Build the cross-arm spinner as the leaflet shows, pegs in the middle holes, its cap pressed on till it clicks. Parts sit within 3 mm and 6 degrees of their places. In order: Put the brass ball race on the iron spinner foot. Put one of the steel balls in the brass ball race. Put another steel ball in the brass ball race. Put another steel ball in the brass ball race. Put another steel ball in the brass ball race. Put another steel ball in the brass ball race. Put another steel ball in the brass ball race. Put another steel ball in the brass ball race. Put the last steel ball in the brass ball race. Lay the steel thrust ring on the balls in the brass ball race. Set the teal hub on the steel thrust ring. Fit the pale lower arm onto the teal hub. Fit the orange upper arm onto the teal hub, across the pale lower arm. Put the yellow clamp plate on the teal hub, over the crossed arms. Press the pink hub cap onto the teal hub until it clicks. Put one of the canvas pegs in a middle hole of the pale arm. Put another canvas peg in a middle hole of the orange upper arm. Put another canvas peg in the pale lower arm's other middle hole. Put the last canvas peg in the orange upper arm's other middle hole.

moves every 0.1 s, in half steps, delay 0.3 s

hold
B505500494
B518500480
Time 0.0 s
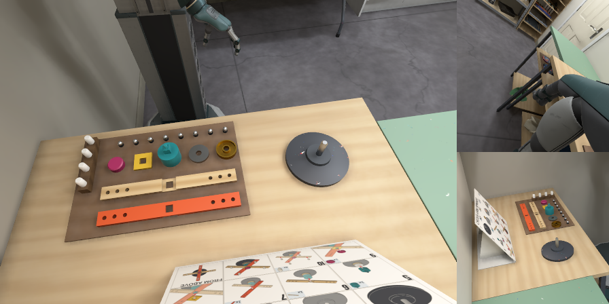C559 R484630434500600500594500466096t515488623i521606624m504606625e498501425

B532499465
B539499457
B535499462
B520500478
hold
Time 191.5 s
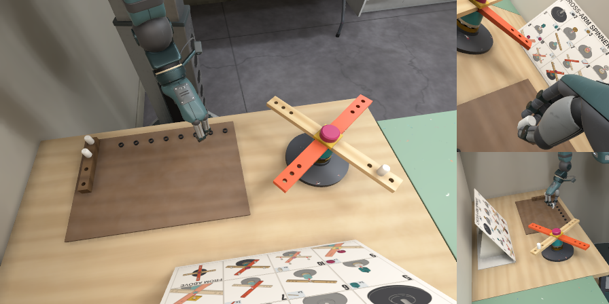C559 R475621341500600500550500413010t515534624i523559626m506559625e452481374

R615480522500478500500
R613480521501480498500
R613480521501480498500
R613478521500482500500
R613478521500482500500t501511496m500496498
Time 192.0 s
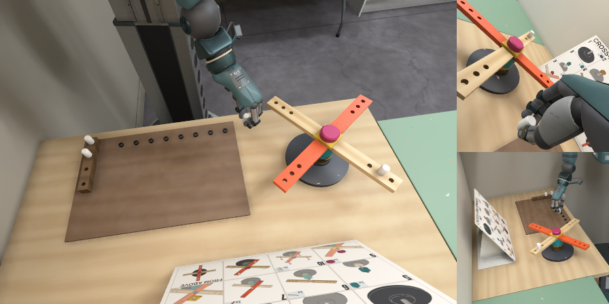C559 R504616345500600500568500426010t515534624i523559626m506559625e464479384

R612480523499484497500t501513496i499492497m500495498
R610480522499484497500t501511496i499493497
R611480520500484500500t501513496i499492497
R611484520500486500500
R613492521499486497500
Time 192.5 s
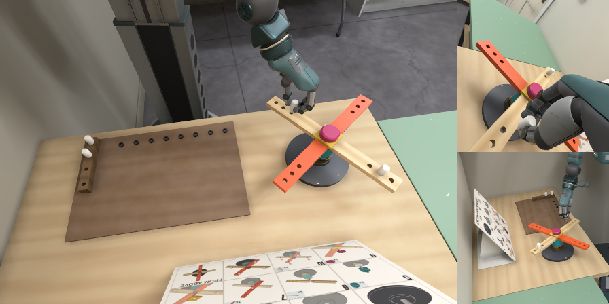C559 R533611350500600500579500438010t515534624i524559626m506559625e473482392

R607510520499488497500
R598526519500490500500
R580536515500492500500
R557534511499494497500
R529522506
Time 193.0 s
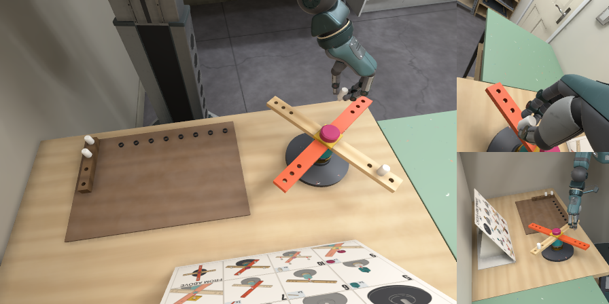C559 R562609355500600500586500449010t515534624i524559625m506559625e483492398

hold
hold
hold
R503504499
R504508498
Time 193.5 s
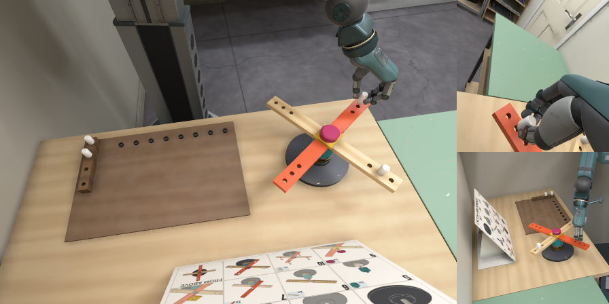C559 R575615358500600500588500453010t515534624i524559625m506559625e489504399

R501510498
R500508500
R500506500
R500504500
R498504499
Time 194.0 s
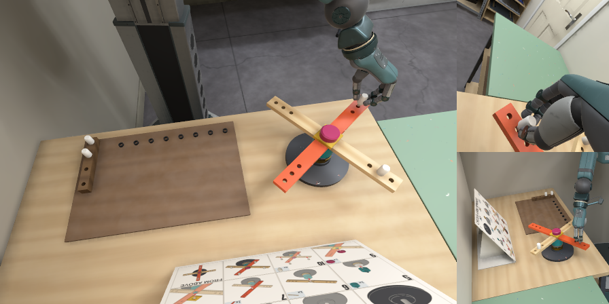C559 R575616357500600500588500453010t515534624i524559625m506559625e489506399

R498506499
R498508499
R499508502
R500508500
R500508500
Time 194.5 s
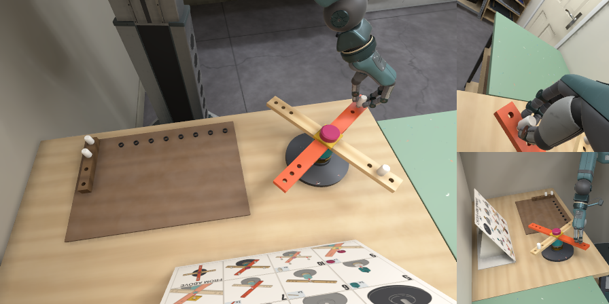C559 R575618357500600500588500453010t515534624i524559625m506559625e489507399

R500506500
hold
hold
hold
Rt501506498i499496499m500497499
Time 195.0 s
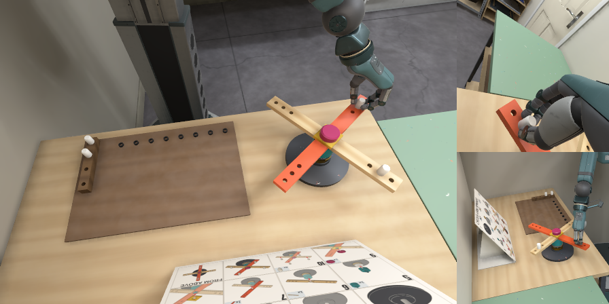C559 R575620357500600500588500453010t515534624i524559625m506559625e490509398

Rt501500500i500499500m500499500
Rt500498500i500502500m500502500
Rt500496500i500504500m500504500
Rt500492500i500509500m500509500
Ri500509500m500509500
Rt500496500i500505500m500505500
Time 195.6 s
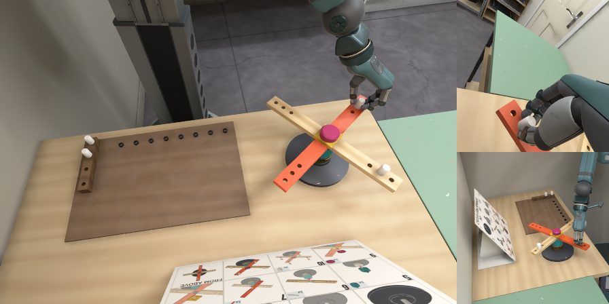C559 R575620357500600500588500453012t515532624i524560626m506559625e490509398

hold
hold
hold
R498486499
R498462499
R485450498
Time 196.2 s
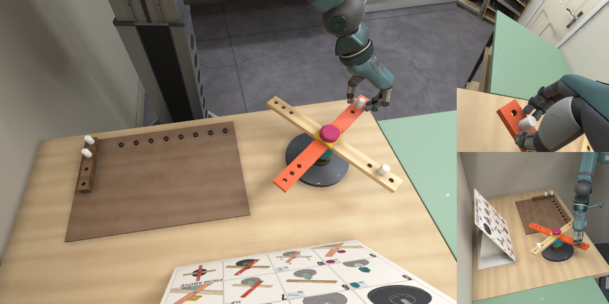C559 R575620357500600500588500453028t515525624i524568626m506568625e490509398

R462458498500502500500
R436476494500506500500t500498500i500502500m500502500
R413494490502510501500
R398508490502510501500
R391512488500512500500
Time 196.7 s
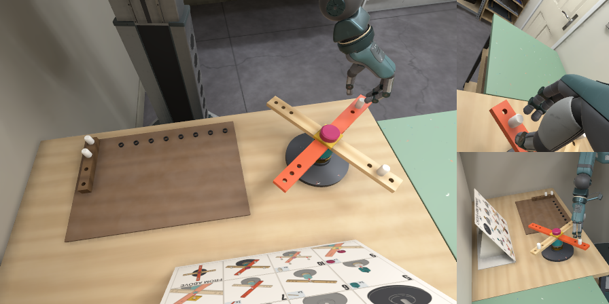C559 R570611357501600500588499452028t515525624i524568626m506568625e487500399

R389512487500512500500
R387512486501514503500
R386514488501514503500
R389514487501514503500
R389514487500516500500
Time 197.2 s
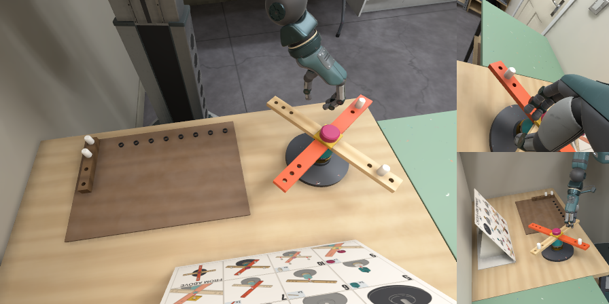C559 R543613354501600500582499443032t515523624i524570626m506570625e479487395

R387512486500518500500
R384514487502518501500
R387512486501518503500
R387512486499520502500
R385514485500522500500
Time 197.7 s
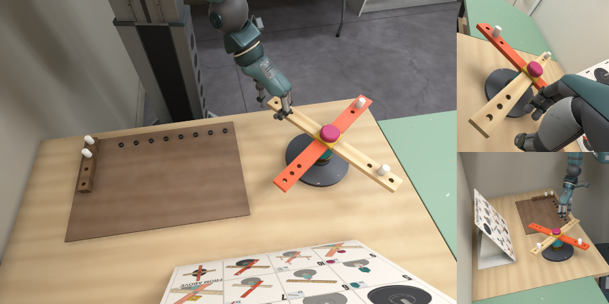C559 R514617351501600500573499431032t515523624i524570626m506570625e470481389

R384514487500524500500
R384514487502524501500
R385512485501524503500
R385512485499526502500
R383512486500528500500
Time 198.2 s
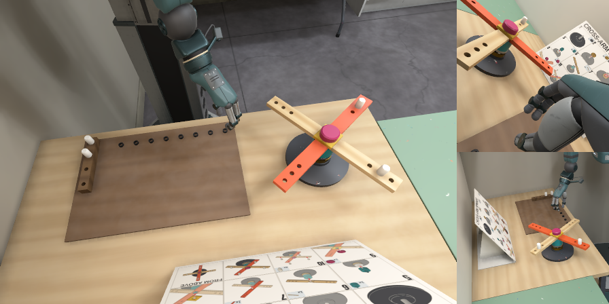C559 R485620348501600500558499419032t515523624i524570626m506570625e459480380

R384514487500530500500
R383514486500530500500
R383514486499530502500
R382512487501532503500
R382512487500532500500
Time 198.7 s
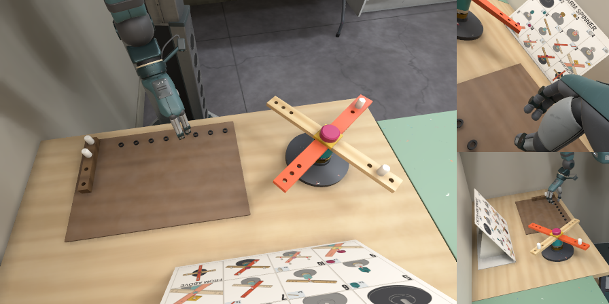C559 R457623345501600500536499407032t515523624i524570626m506570625e445482370

R383512488500534500500
R383514488500534500500
R383512486499532502500
R380512486499532502500
R382512487501532503500
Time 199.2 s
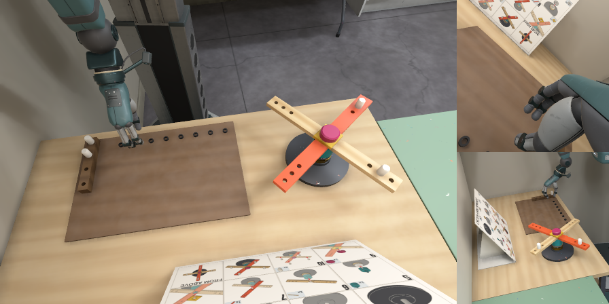C559 R428627342501600500507500400032t515523624i524570626m506570625e424486363

R385510489502530501500
R398508490500526500500
R418506493499520502500
R445504495499514502500
hold
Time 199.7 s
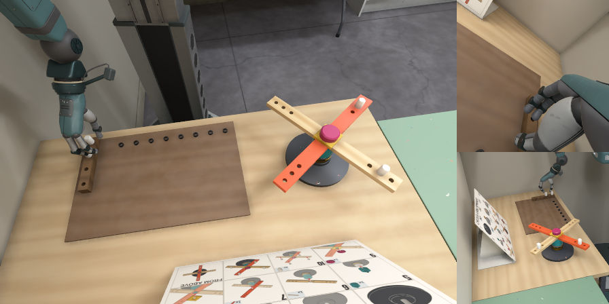C559 R399630339501600500479500402032t515523624i524570626m506570625e402489362

R490500501
hold
hold
hold
R503516499
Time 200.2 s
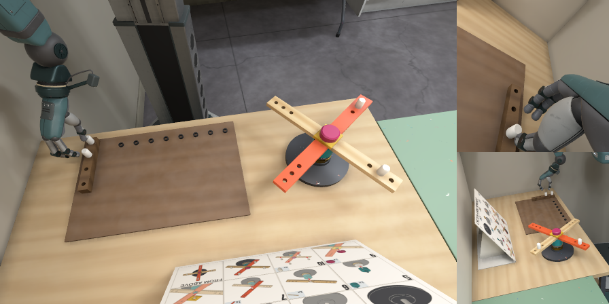C559 R390630338500600500471500404032t515523624i524570626m506570625e394490363

R503530499
R501538498
R500534500
R502526501
R502518501
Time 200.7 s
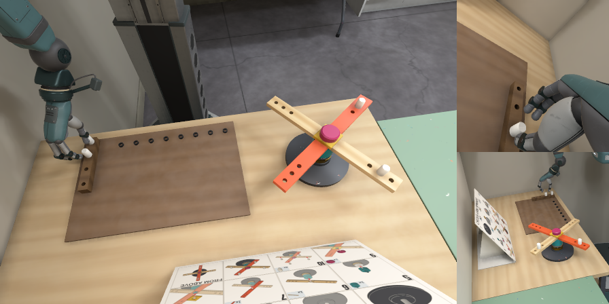C559 R390634338500600500471500404032t515523624i524570626m506570625e393493362

R500510500
hold
hold
Rt500505500i500494500m500495500
hold
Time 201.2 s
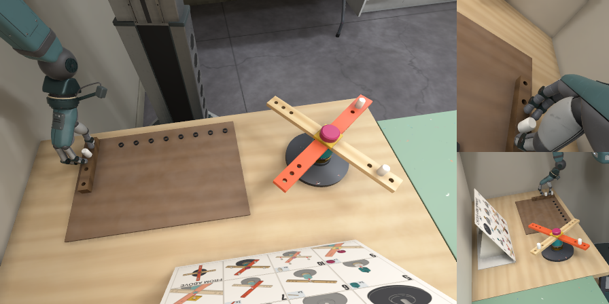C559 R390640338500600500471500404032t515523624i524570626m506570625e393499360

Rt500505500i500494500m500495500
Rt500504500i499494500m500495500
Rt500504500i500494500m500495500
Rt500504500i500494500m500495500
Rt500504500i500494500m500495500
Rt500504500i500493500m500495500
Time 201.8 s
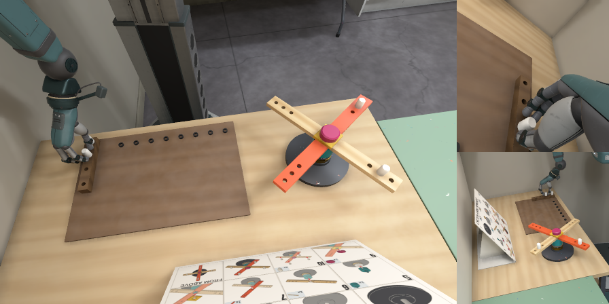C559 R390640338500600500471500404020t515529624i524563626m506564625e393499360

Rt500501499i499498499m500499499
Rt501506498i499497498m500498498
Rt501512496i498496497m500497497
Rt502515496i499494498m500495498
R500498500
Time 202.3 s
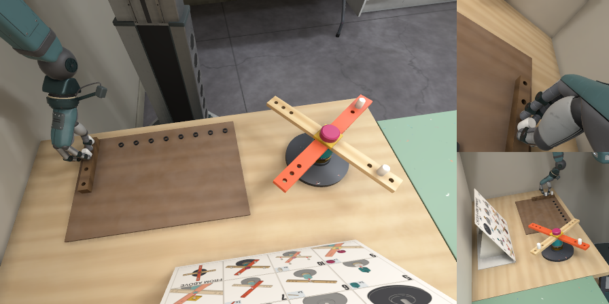C559 R390640338500600500471500404012t515531625i525556626m506559626e393499360

R503488499500498500500t502512496
R511478502i498492497m499494497
R528478503500492500500
R551484508500486500500
R577486511500480500500
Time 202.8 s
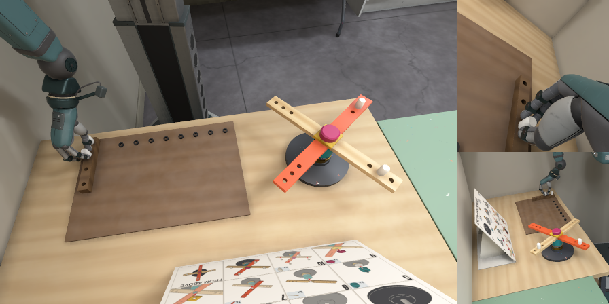C559 R390639338500600500472500404010t515534624i525557626m507560625e393498360

R595484513500474500500
R606482514500470500500
R612482516500468500500
R615482515501468498500
R615482515501468498500
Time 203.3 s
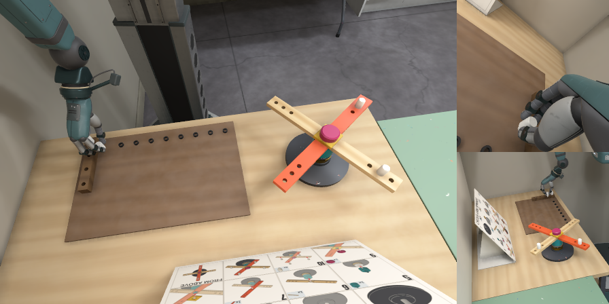C559 R405634340500600500486500401009t515533624i524556625m506559624e404494359

R615482515501466498500
R615482515500466500500
R616482516501468498500
R616482516499468497500
R615482518499468497500
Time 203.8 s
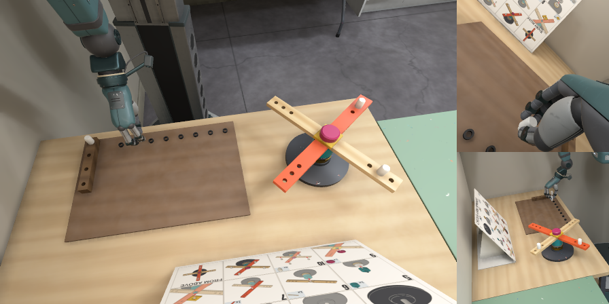C559 R433629344499600500515500401009t515533624i524556625m506559624e427489361

R615482518500468500500
R615480518501470498500
R615480518501472498500
R615480518501472498500
R614482520500474500500
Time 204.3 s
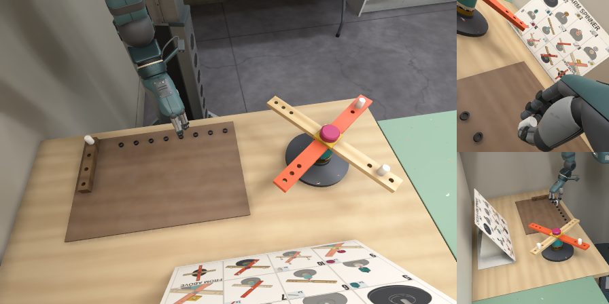C559 R461625348500600500543500410009t515533624i524556625m506559624e447484370

R614482517501476498500t501511497
R614482517501476498500
R612480519500478500500
R611480520500478500500
R610482519499480497500
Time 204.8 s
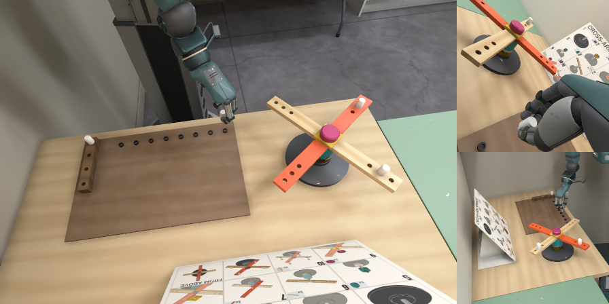C559 R490620352500600500563500423009t515533624i524556625m506559624e461480382

R604484518499482497500
R587490515501486498500
R563498512500490500500
R534502509
hold
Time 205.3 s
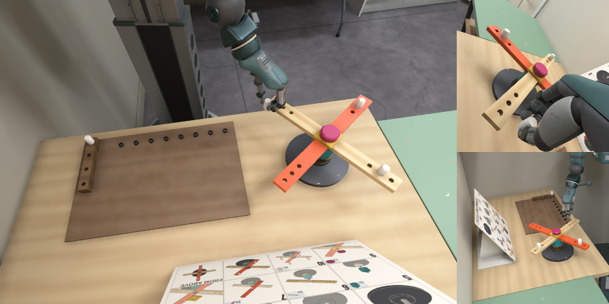C559 R518615356500600500577500436009t515533624i524556625m506559624e471480391

hold
hold
hold
R501504503500500500500
R502506504
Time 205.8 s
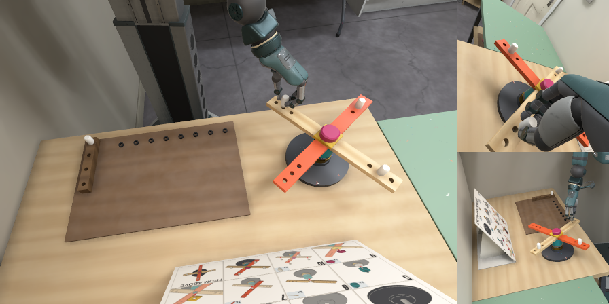C559 R527615358500600500580500440009t515533624i524556625m506559624e474482393

R502508504
R501508503
R501506503t500512497m501495499
R500506500
R500506500
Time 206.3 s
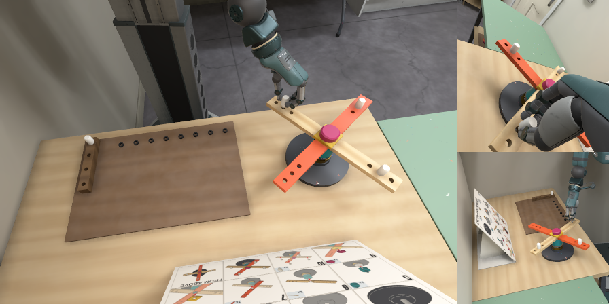C559 R527617359500600500580500440009t515533624i524556625m506559624e474482393

R500506500
R500506500
R500508500
R500508500
R500508500t503512496m499493497
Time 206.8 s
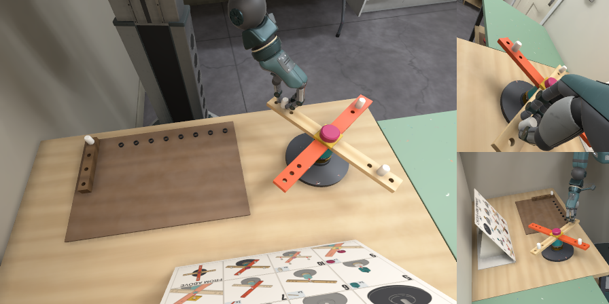C559 R527618359500600500580500440009t514533624i524556625m507560626e475484393

R500506500
hold
hold
hold
Rt501506499i499497499m500497499
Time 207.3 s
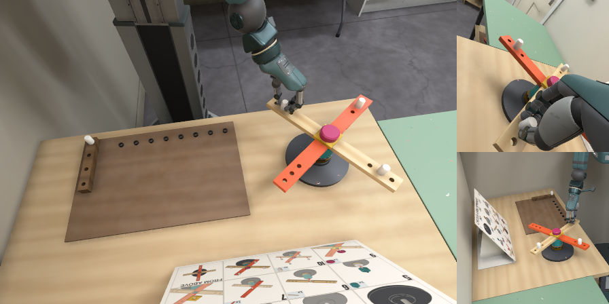C559 R527620359500600500580500440009t514533624i524556625m506559625e476486392

Rt499500500i500499500m500499500
Rt500498500i500502500m500502500
Rt500496500i500504500m500505500
Rt501492500i500511500m500509500
Rt501492500i500512500m500508500
Rt501497500i500508500m500505500
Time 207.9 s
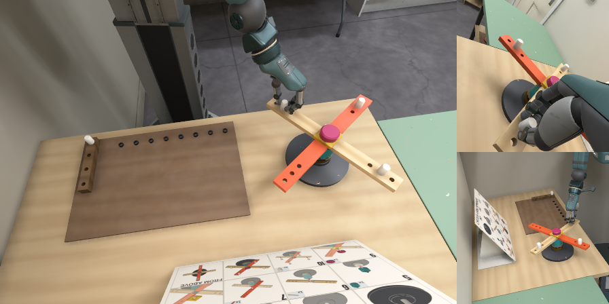C559 R527620359500600500580500440012t514531624i524557626m506560626e476486392

Rm500501500
hold
Ri500499500
R500486500
R497462501
R484450500
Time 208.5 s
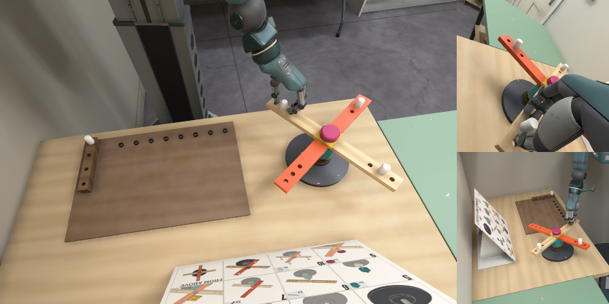C559 R527620359500600500580500440028t515525624i524569625m506568625e476486392

R462458498500504500500
R438480495500510500500t500498500i500502500m500502500
R414500492500514500500
R397512492500516500500
R390516492500518500500
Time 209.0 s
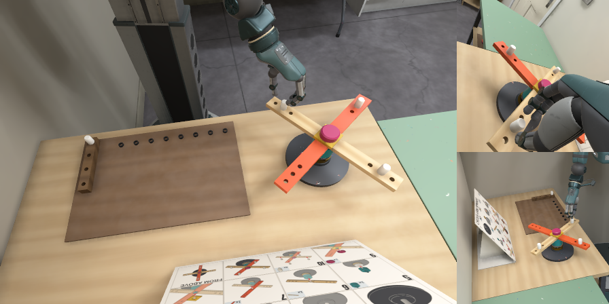C559 R524612359500600500579500439028t515525624i524568625m506568625e472478394

R389516491502520501500
R387516490502522501500
R385516489500524500500
R385518489499524502500
R385518489499526502500
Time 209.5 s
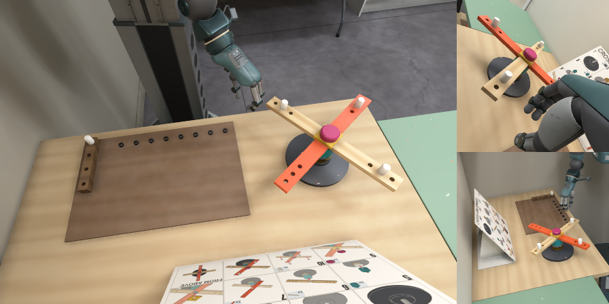C559 R498614357501600500569499427031t515524624i524570625m506570625e463475388

R385516489499528502500
R382516490500530500500
R382518490501530503500
R382518490501532503500
R385516489500534500500
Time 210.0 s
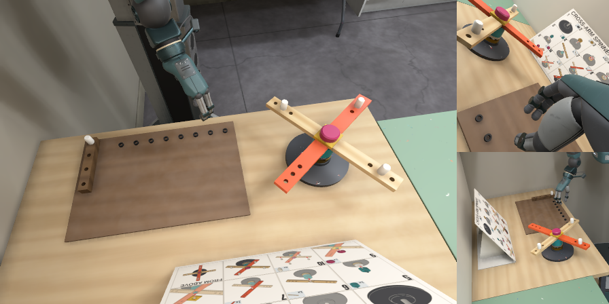C559 R470618355501600500551499414031t515524624i524570625m506570625e452478377

R384516491500536500500
R382516490499536502500
R381516489499536502500
R381516489499538502500
R381518492502538501500
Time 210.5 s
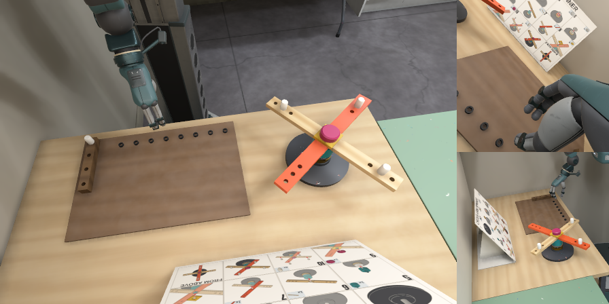C559 R441623353501600500523500403031t515524624i524570625m506570625e434483366

R381518492501536503500
R381516492499536502500
R384516491499534502500
R397514492499530502500
R419512495502522501500
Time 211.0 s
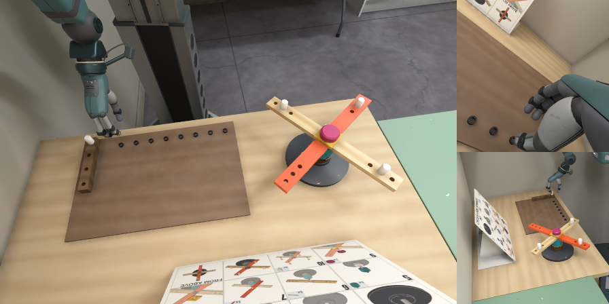C559 R412627351501600500490500400031t515524624i524570625m506570625e409488361

R445508498502514501500
R472504500
R490500501499502502500
hold
hold
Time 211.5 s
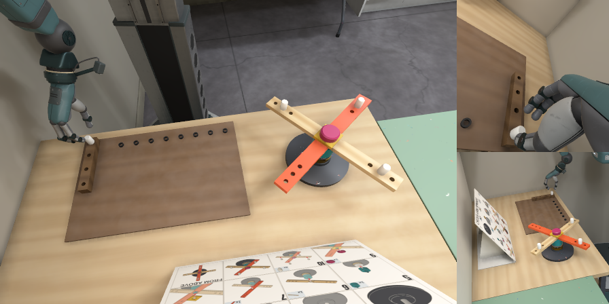C559 R390630349501600500467501405031t515524624i524570625m506570625e391490364

R498516499
R498532499
R500538500
R500534500
R500526500
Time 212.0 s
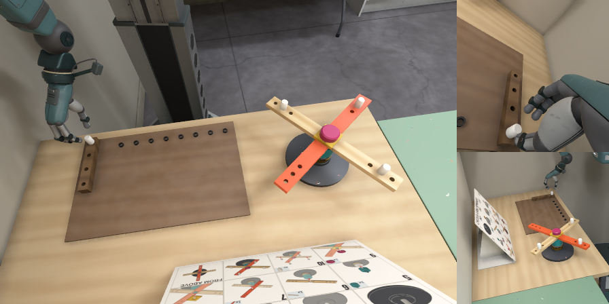C559 R388631349500600500467500406031t515524624i524570625m506570625e390492364

R500518500
R500510500
hold
hold
Rt500506500i500495500m500495500
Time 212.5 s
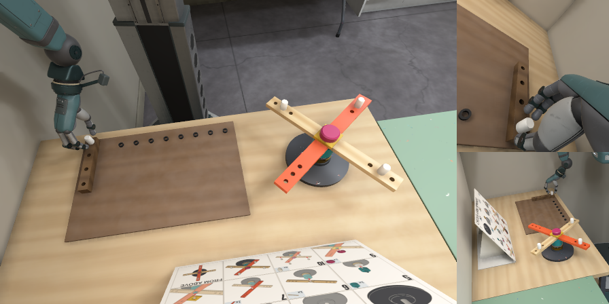C559 R388639349500600500467500406031t515524624i524570625m506570625e389500361

hold
Ri500494500m500495500
Rt500505500i500494500m500494500
Rt500504500i500494500m500495500
Rt500504500i500494500m500494500
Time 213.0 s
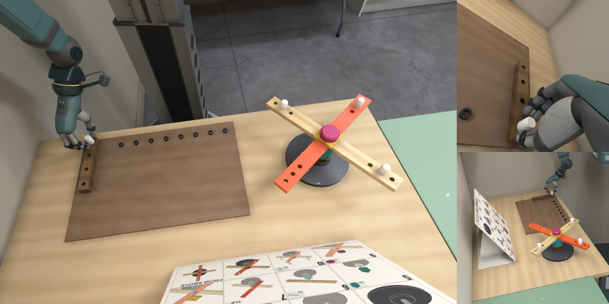C559 R388640349500600500467500406023t515528624i524566626m506566626e388501361

Rt500504500i500494500m500494500
Rt500499500i499498500m500494500
Rt500503499i499498499m500499499
Rt501509497i499496498m500498498
Rt501513496
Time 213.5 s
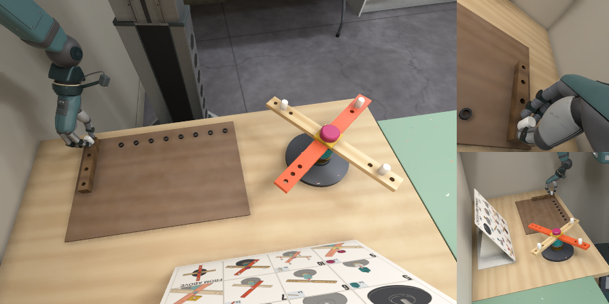C559 R388640349500600500467500406012t515532625i525558626m506559626e388501361

Rt501511497m500497498
R500498500i499495499m500496498
R503488499m500495498
R511478497500498500500i498494498
R530478492500490500500
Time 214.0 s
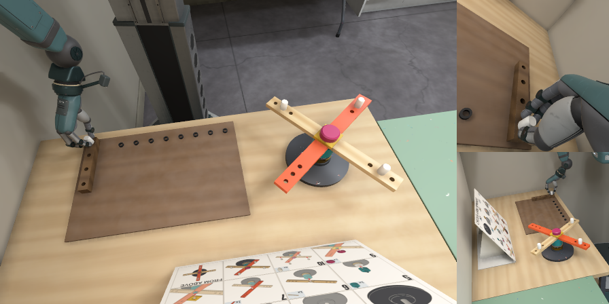C559 R388640349500600500467500406010t515533624i524558626m506559625e388501361

R553484485500482500500t501510497
R579486477500474500500m499495498
R596484472500470500500t502511497
R607482469500468500500i499494498
R612482469500468500500t502512497i499493498m500494498
